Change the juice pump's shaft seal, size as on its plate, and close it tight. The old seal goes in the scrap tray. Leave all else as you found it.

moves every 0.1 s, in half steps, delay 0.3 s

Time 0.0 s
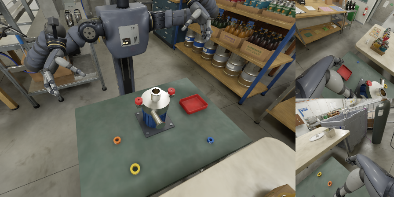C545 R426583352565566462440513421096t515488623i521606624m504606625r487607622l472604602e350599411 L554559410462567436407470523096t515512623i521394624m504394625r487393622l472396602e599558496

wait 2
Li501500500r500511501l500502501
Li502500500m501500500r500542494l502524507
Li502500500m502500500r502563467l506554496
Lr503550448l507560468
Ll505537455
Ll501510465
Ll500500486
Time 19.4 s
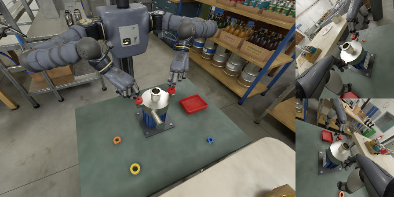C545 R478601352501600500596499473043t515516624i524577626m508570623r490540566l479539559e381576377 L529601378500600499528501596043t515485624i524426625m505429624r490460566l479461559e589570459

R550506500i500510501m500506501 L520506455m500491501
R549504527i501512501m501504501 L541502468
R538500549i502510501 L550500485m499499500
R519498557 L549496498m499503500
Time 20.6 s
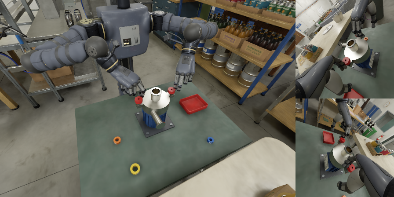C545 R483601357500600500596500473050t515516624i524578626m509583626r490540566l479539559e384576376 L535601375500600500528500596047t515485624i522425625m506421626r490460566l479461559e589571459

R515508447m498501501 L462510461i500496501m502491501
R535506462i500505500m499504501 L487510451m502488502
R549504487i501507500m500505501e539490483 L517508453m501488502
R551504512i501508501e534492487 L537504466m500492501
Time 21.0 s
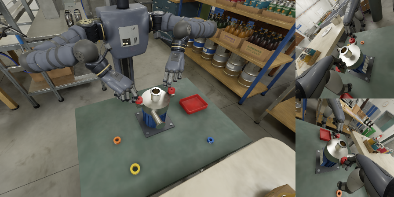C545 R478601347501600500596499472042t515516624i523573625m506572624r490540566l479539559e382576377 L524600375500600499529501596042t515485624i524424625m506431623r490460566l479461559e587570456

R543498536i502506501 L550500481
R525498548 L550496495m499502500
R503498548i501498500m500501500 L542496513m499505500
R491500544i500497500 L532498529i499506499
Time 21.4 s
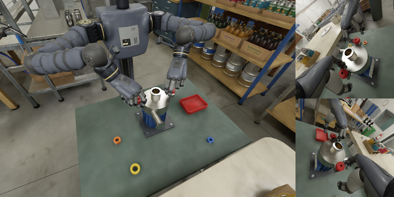C545 R487602345500600501596500471048t515516624i523581626m506577625r490540566l479539559e389575374 L527602366500600501529499596050t515485624i524422626m507417626r490460566l479461559e584570451

R496500534 L512500543i499509499
R505500518m500494500 L488498551i500510499
R511500483m500496500 L462500544500502500500i501507500
R512500453m500499500 L450502529i502502500
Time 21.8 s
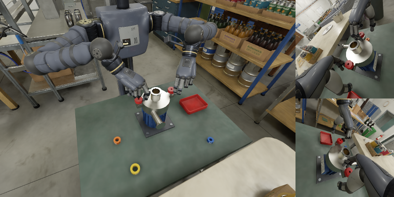C545 R488602355500600500596500472049t515516624i524579626m506582625r490540566l479539559e389575374 L536602369500600500528500596051t515485624i523417625m506421626r490460566l479461559e587571456

R511502452m500501500 L448502506i501499501
R505502468 L444504492i500497500
R499500484 L452506493i500497500m502488502e481492472
L471510496i500498500m502488502
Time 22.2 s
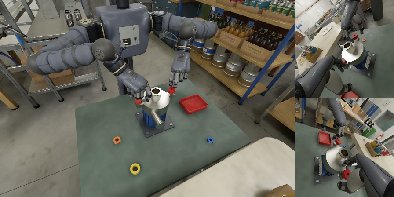C545 R491601351500600500596500472047t515516624i524578626m506577625r490540566l479539559e392576373 L530601377500600499528501596042t515485624i524426625m505429624r490460566l479461559e589571460

L484508477m501492501
L492500455m500499500
L508498447m499503500
L525500452
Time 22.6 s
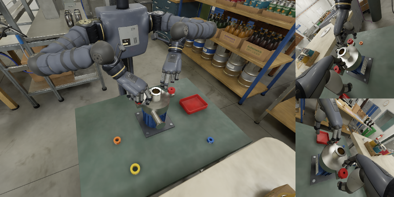C545 R491602348500600501596500471047t515516624i524578626m506578625r490540566l479539559e394576372 L522601375500600500529500596048t515485624i524423625m507420626r490460566l479461559e586570455

L528500467
L524500482
L512498492
R500500500
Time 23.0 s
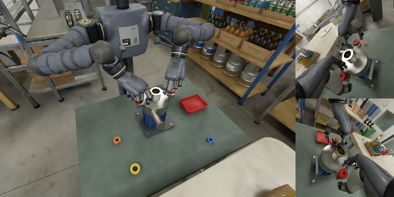C545 R491602348500600500596500471047t515516624i524578626m506578625r490540566l479539559e394576372 L525602365500600500529500596048t515485624i524423625m506422626r490460566l479461559e582570449

hold
L500500500
hold
hold
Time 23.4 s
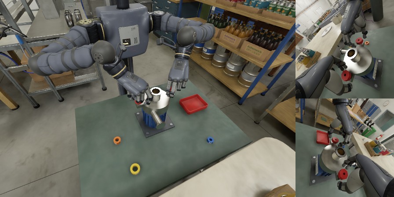C545 R491602348500600500596500471047t515516624i524578626m506578625r490540566l479539559e394576372 L527601363500600500529500596048t515485624i524423625m506422626r490460566l479461559e582571449

L501500502
hold
hold
R500500500500522500500t500504500i500495500m500496500 L503500501500524500500t500496500i500504500m500505500
R500500500500542500500t500505500i500494500m500495500e496484501 L503500501500544500500t500495500i500505500
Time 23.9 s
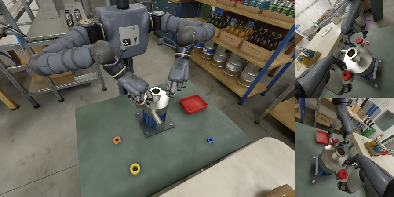C545 R491602348500600500596500471047t515516624i524578626m506578625r490540566l479539559e394576372 L527602363500600500529500596048t515485624i524423625m506422626r490460566l479461559e582571449

R501498502500532500500t500505500i500493500m500495500 L500500500500534500500i500505500m500505500
Rt500504500i500493500m500495500 Lt500496500i500505500m500506500
Rt500504500i500493500m500495500 Lt500496500i500505500m500505500
Rt500504500i500493500m500495500 Lt500496500i500505500m500506500
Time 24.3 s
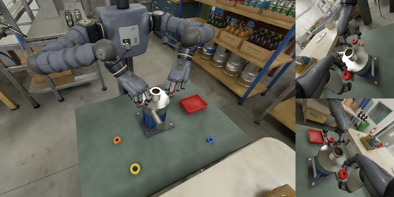C545 R491602348500600500589500454039t515520624i524573626m506574625r490540566l479539559e393574372 L528602363500600500547500588040t515481624i524427625m506426626r490460566l479461559e582572449

Rt500504500i500493500m500495500 Lt500496500i500505500m500506500
Rt500499500i499498499m500495500 Lt500496500i500502500m500506500
Rt500501500i499496499m500499500 Lt500501500i500501500m500502499
Rt501509498i499493498m500498499l500500499 L501500502t500494499i499504499m500504498r500500499
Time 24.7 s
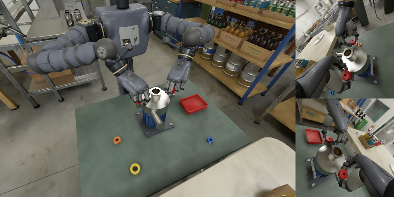C545 R491601348500600500588500453029t515523625i524566626m506568625r490540566l479539559e394574372 L527602363500600500549500587030t515477624i524432625m506433626r490460566l479461559e582572449

R498498501t501516497i499490498m500495498r500500497l500500498 Lt501487497i499507498m500507497r500500497l500500498
R498494501t501517496i498489497m500494497l501500497 Lt501483495i499509497m500509496
R498490501t501517496m500493497r500500497 L501496502t501484496r500500497l501500497
R500490500i498488497r500500497l501501497 L501494502t501484496i499510498m499510497r500500497
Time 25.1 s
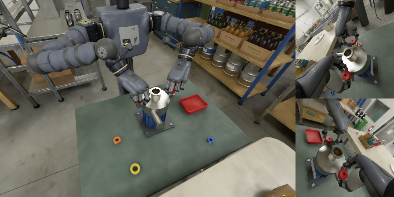C545 R492601348500600500588500453027t515523624i524565626m506566625r490540566l479539559e394574372 L527602363500600500549500587027t515476624i524433625m506434626r490460565l479461559e582572449

R500492500r500500497 L500490500r500500497l501499497
Ri498489497r500500497l500500498 L498488501t502484496r500500497
Rr500500497l500500498 Lr500500497l500500498
Lm500508497r500499497l500500498
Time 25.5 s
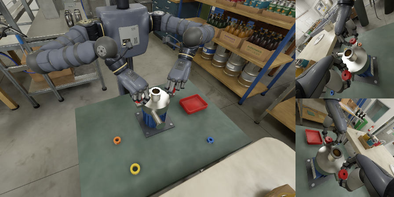C545 R492600348500600500588500453025t515524624i525564626m506566625r490540561l479540555e394573372 L527601363500600500549500587025t515474624i524433625m506435625r490460561l479461556e582572449

hold
Rt502516496r500501499l500501498
Lr499499499l500499499
hold
Rr499501499l500501499
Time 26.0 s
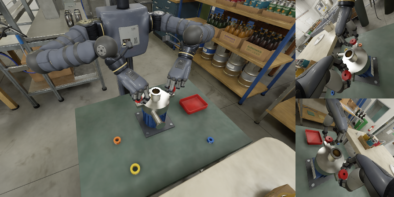C545 R492600348500600500588500453026t515524624i524564626m506566625r491540558l479540553e394573372 L527600363500600500549500587025t515474624i524434626m506435626r491459558l479460553e582572448

L499498503i498510497r500499499l500499499
hold
Rr500502499
hold
hold
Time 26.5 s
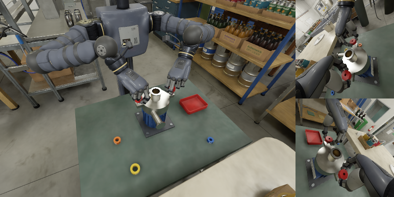C545 R492600348500600500588500453026t515524624i524564626m506566625r490541557l478541551e394573372 L527600363500600500549500587025t515474624i524434626m506435626r490458556l478459551e582572448

R498486501 L500484500
R497474499 L502472499
R494472492500502500500t502517496 L511470495500498500500e499480498
R488482479500506500500e498492501 L524482489500494500500e499484503
R477514455500508500500e488512503 L547514473500490500500e503502505
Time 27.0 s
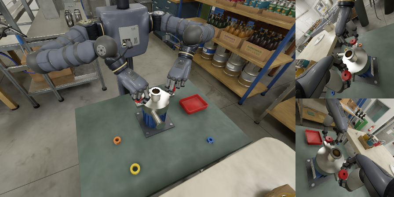C545 R491599348500600501588500453025t515524624i524564626m506566625r490543556l478542551e394573372 L527599363500600500549500587025t515475624i524434625m506435626r490458556l478458551e581571448

R467544436500508500500 L565544461500488500500
R462556425500510500500 L574556455500488500500
R460564426500510500500t502518495i498488496 L573566458500490500500
R461564427498510501500t502519495 L571568462499490498500
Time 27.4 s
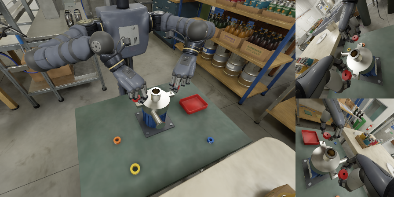C545 R489596343500600500586500450025t515524625i524564626m506566625r490543556l478542551e393572372 L533596360500600500545500589024t515474624i524434625m506436625r490458556l478458551e581569448

R462564429497510499500 L566572463499488498500
R463564431499508498500 L562580466499488498500
R462566429500508500500 L550588471498488501500
R462566429498510501500 L531592482498490501500e491538497
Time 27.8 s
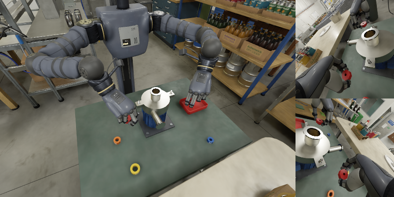C545 R480610326500600501582501443025t515524624i525564626m506566625r490543556l478542551e390577374 L549610351500600501538500593024t515474624i524434625m506436625r490458556l478458551e581576448

R463566431498510501500 L514590493499490498500e494534502
R465564437500508500500 L506572498499492498500e496528505
R470562445499508498500 L501550502
R482552466497506499500 L500534500500498500500
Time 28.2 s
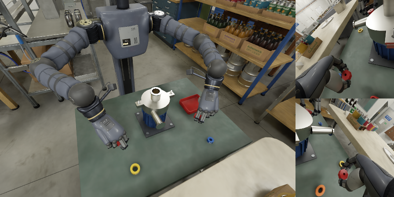C545 R472624311500600500578500438025t515525624i525564626m506566625r490543556l478542551e390583374 L559629345499600500530500595024t515474624i524434625m506436625r490458556l478458551e578584446

R493542486498504501500 L500524500
R498528497 L498518501
R500522500 L498512501
R500516500 L500506500
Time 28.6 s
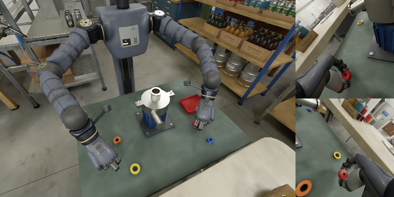C545 R466638299500600500575500434025t515525624i525564626m506566625r490543556l478542551e394588374 L560641345500600500526500597024t515474624i524434625m506436625r490458556l478458551e577589446

R500514500 L500502500
Re498498501
R501502502 Lm501506498r500499500
hold
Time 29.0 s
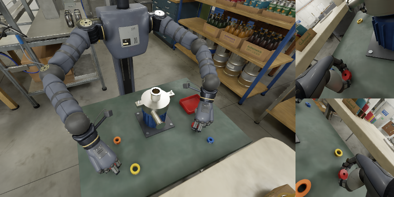C545 R466643299500600500574500433025t515525624i525564626m506566625r490543556l478542551e395591374 L560644345500600500526500597024t515474624i524434625m506437625r490458556l478458551e577591446

hold
L500500500t501487497i499507498m500504498
L500498500t500496499i499502499m500502499
Lt500501500i500499500m500499500
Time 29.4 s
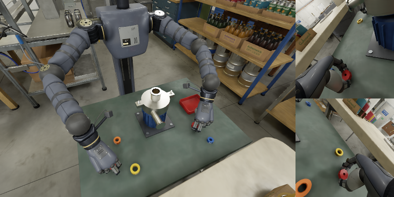C545 R466644299500600500574500433025t515525624i525564626m506566625r490543556l478542551e395590374 L560644345500600500526500597024t515474624i524434625m507436625r490457556l478458551e577591446

L500496500t500502500i500498500m500498500
L500490500t500503500i500497500m500497500
L500482500t500504500i500496500m500496500
L500468500498498501500t500511500i500489500m500486500r500502503l501502502
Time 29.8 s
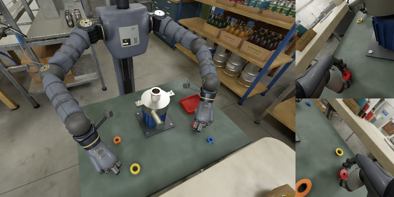C545 R466644299500600500574500433025t515525624i525564626m506566625r490543556l478542551e395590374 L560644345500600500526500597026t515476624i524433625m507435625r490457556l478458551e577591446

L501452502498494504500t500518500i500481500m500479500r500503504l501502505
L501438502498486511500t500514500r500502506l501502505
L504428502495476518500l500501502
L501424502493472522500l500500502
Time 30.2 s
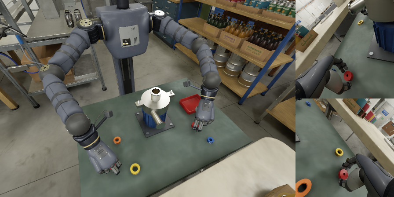C545 R466644299500600500574500433025t515525624i525564626m506566625r490543556l478542551e395590374 L560640345500600500525501597038t515481624i524427625m507429625r490458557l478459552e577589447

Rt504519495 L499428506491472523500r500500502l500500502e524474522
L493432507491472523500r500500502
L488436508493472522500r500500502l500500502
L482442509493472522500r500500502
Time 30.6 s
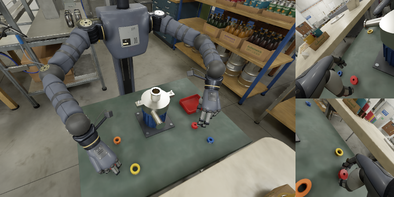C545 R466644299500600500574500433025t515525624i525564626m506566625r490543556l478542551e395590374 L560625345488599495510506599068t515495624i524411625m507412625r490460562l479461556e581585450

L479446512494472523500
L474452515494472523500
L469456518493470522500
L461462521493470522500
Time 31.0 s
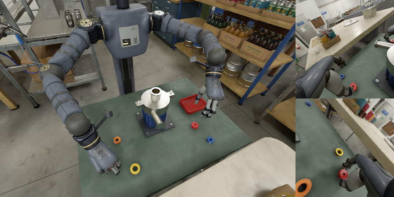C545 R466644299500600500574500433025t516524625i525564626m506565625r490543556l478542551e395590374 L557611346474595484487512598069t515495624i524411625m507412625r490460565l478461559e586581455

L455468523492472524500
L447476526492472524500
Rt501519495 L441482527493472522500
L435488529493472522500e498506497
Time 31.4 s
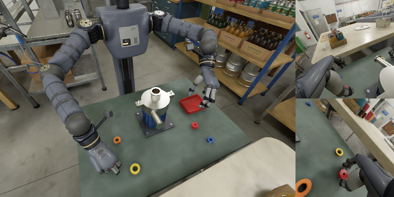C545 R466644299500600500574500433025t516524625i525564626m506565625r490543556l478542551e395590374 L550601350464589472463514592069t515495624i524411625m507412625r490460566l478461559e588580459

L431490530494472523500e493510490
L429492533494472523500
L429492533494472523500
L433494530493474522500
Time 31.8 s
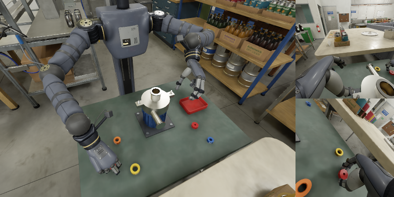C545 R466644299500600500574500433025t515525624i525564626m506566625r490543556l478542551e395590374 L537596355457580458443511581069t515495624i524411625m507412625r490460566l478461559e589582460

L441492527493476519500
L459496518497482514500
L476498511498490508500
L489500505
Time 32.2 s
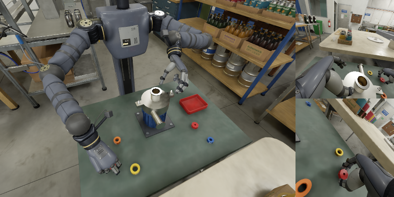C545 R466644299500600500574500433025t515525624i525564626m506566625r490543556l478542551e395590374 L522594361454570445426504567069t515495624i524411625m507412625r490460566l478461559e584586454

hold
hold
hold
hold
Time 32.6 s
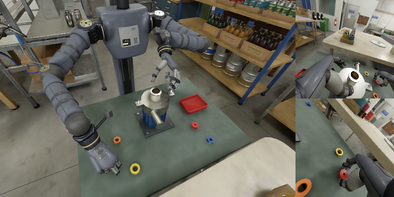C545 R466644299500600500574500433025t515525624i525564626m506566625r490543556l478542551e395590374 L516593364455565439420500560069t515495624i524411625m507412625r490460566l478461559e581588450

L502500499
hold
hold
hold
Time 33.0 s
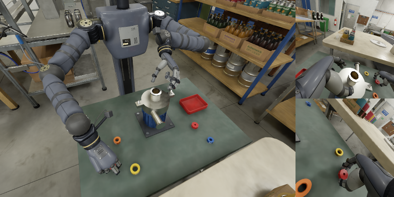C545 R466644299500600500574500433025t515525624i525564626m506566625r490543556l478542551e395590374 L516593364455566440420500560069t515495624i524411625m507412625r490460566l478461559e581588450

Rt501510498i499494498m500497499 L496508493t500494500i500505500m500505500
R500498500t499500500i500499500m500499500 L490516485
Rt500498500i500501500m500501500 L483524475t500494500i500505500m500505500
Rt500498500i500503500m500503500 L479528468t500495500i500505500m500505500e479508480
R500498500t500497500i500504500m500504500 L482526473t500496500i500505500m500505500
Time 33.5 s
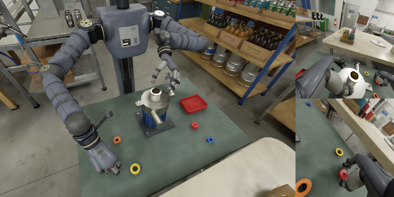C545 R466644299500600500574500433026t515524625i525565626m506566625r490543556l478542551e395590374 L515594363455566440420500560063t515492624i524414625m507414625r490460566l478461559e581589450

Rt500493500i499511500m500508500r500499502l500499501 L486518483t500496500i500505500m500505500
Rt500493500i499512499m500509500r500497503l500498505 L491514489t500496500i500505500m500505500
Ri499508499m500507500r500498506l500499504 L496508493t500496500i500505500m500505500
Rl500499503 L498504497t500496500i500505500m500505500
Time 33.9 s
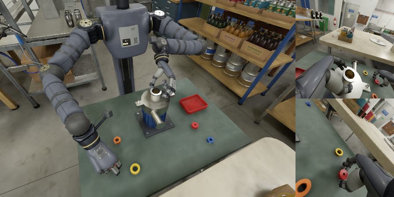C545 R466644299500600500574500433033t515521625i525569626m506570625r490543556l478541551e395590374 L511600357455566440420500560051t515486624i524420625m507420625r490460566l478461559e577591446

Rt501500500r500500503l501499504 Lt500501500i500505500m500505500
Rr500500502l501499504 Li500505500m500505500
Rr500500502 Li500505500m500505500
Rr500500502 Li500505500m500501500
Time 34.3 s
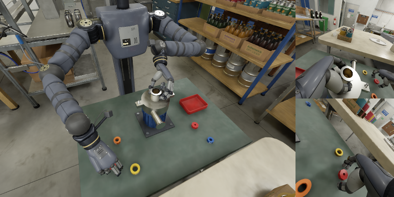C545 R466644299500600500574500433048t515515625i524578625m506578625r490540562l478540555e395590374 L510601356455566440420500560042t515483624i524427625m507427625r490460566l478461559e575592445

Rr500500502l500500501 Li500505500m500499500
Rr500500502 Lt500493500i499503500m500504499
L498498501t501481497i498508498m499510497r500500498l501500498
L498488501t502472494i498513496m499514495r500500497
R500498500 L498476501t502473493i498514495m499514495l501499497
R500492500 L500460500t503470492i498516495m500516494r500500497
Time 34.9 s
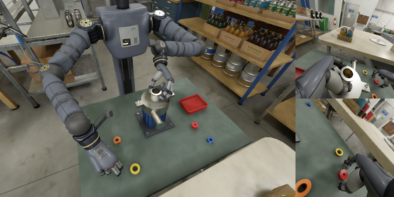C545 R466644299500600500574500433048t515515625i524578625m506578625r490540565l479539559e395590374 L510601356455566439420500560038t515484624i524432626m507430626r490460566l478461559e575592445

R498482501 L501452504t504467491i498516495m500517494r500500497l500500498
R499468503 L504448509r500500497l500500498e509468499
R501454504 L509448521498504501500t505467490r500500497l500500498
R513442520500498500500 L529464548500508500500l500499498
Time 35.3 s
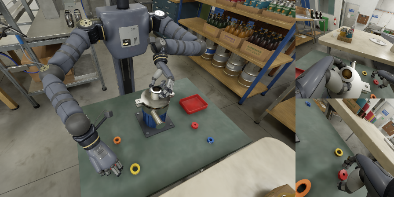C545 R466643298500600500574500433048t515515625i524578625m506578625r490540566l478539559e395590374 L510598355455566440420500560034t513482624i523434625m506432625r490460562l479460556e575590444

R531434542500496500500 L551480576500508500500t506467490r500499497l500499498
R544432559500496500500e487470499 L563492590500508500500e567502590
R552432566500496500500 L562498593500510500500e563502602
R551438569500494500500 L558504591500510500500m499517493r499499499l500499499e558500612
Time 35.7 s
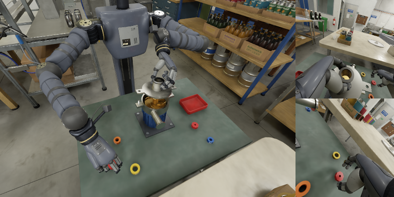C545 R467634300500600500575500433048t515515625i524578625m506578625r490540566l478539559e394587373 L513589360453566441422500562034t513482624i523434625m507432626r490460559l479460553e579585447

R551440569502494499500 L557508589500508500500e555496625
R551440569502494499500 L559512588500508500500e545494636
R554440570500494500500 L558520586500510500500t506467490r500498499e532492645
R554440570500494500500 L553536583500510500500e519484651
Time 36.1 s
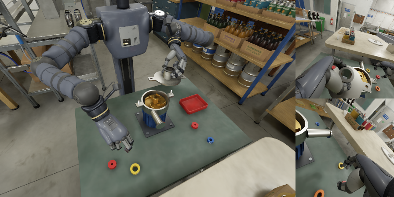C545 R477620314500600499577500436048t515515625i524578625m506578625r490540566l478539559e392580373 L526589380450566444426500567034t513482624i523434625m507432626r490459557l478459552e593586469

R554442570 L548550576500510500500e504476649
R554442570500496500500 L538568561500510500500e492480628
R552442571500494500500 L529584543500510500500e486484591
R554446570502492499500 L516598523501510502500
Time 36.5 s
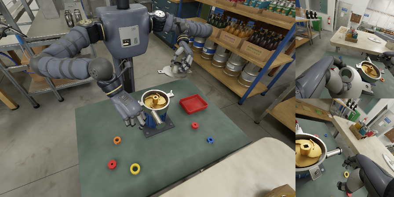C545 R489607329500600500580500439048t515515625i524578625m506578625r490540566l478539559e396576372 L538595399446566447430500572034t513482624i523434625m507432626r490457556l478458551e600584500

R554456570503492501500 L507600507500508500500
R549484563501494502500 L501598502500508500500
R541516554500494500500 L500590500500508500500
R524542532500494500500 L498570501
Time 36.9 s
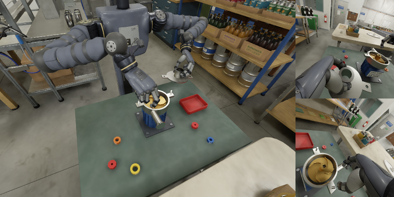C545 R501595344500600500582499443048t515515625i524578625m506578625r490540566l478539559e404570370 L545613409442566451436500577034t513482624i523434625m507432626r490457556l478458551e598582520

R506552513 L498548501500502500500
R498548501 L498530501500502500500t507467490
R497536499 L498520501
R498526501e491510501 L500514500
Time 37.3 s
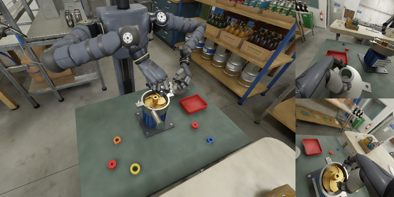C545 R510596355499600500585500447048t515515625i524578625m506578625r490540566l478539559e411570369 L545633409440565454440500580034t513482624i523434625m507432626r490457556l478458551e597588520

R498518501e496500501 L501512502
R500510500e496504501 L501506502
Re500502500
R500500500500498500500
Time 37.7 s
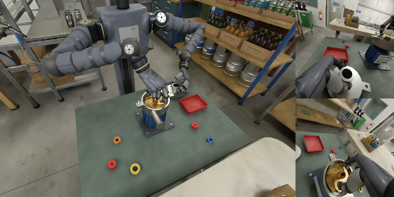C545 R509605355500600500585500447048t515515625i524578625m506578625r490540566l478539559e410574369 L545639409439565455441500581034t515482624i523433625m506432626r490457556l478458551e596591520

hold
hold
R500502500t500505500i500496500m500496500 Lt503475494i499511497m499512496
R501504502t500513500i500488500m500488500 Lt501491499i500504499m500504499
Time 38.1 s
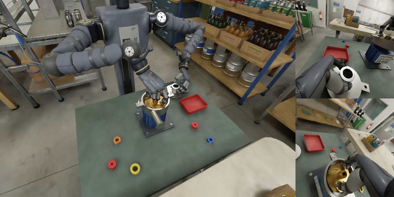C545 R509606355500600500585500447048t515515625i524578625m506578625r490540566l478539559e410574369 L545640409439566455441501581034t516482624i523434625m507432625r490457556l478458551e596591520

R501504502i500488500m500488500 L500498500t500501500i500499500m500499500
Rt500512500i500488500m500488500 Lt500502500i499498500m500498500
Rt500504499i499498500m500498500 Lt500502500i499497500m500497500
Rt501515495i499495498m500495497r500500498l500501498 L498500501t500503500i500496500m500496500
